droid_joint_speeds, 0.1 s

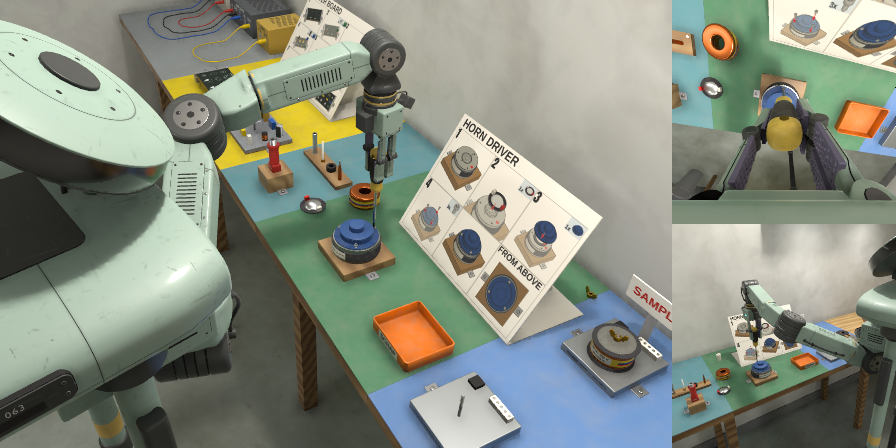R joints -60 117 85 78 65 100 -18, 756 166 230, 0 0 -100, -6 -100 0, 31. Torso joints 618. Base. Camera -5 -594 924, 51 60 -62, 76 -65 0

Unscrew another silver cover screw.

[0.03, -0.02, -0.02, -0.04, 0.02, 0.01, -2.26, 1.00, -0.002, 0.000, 0.000, 0.00]
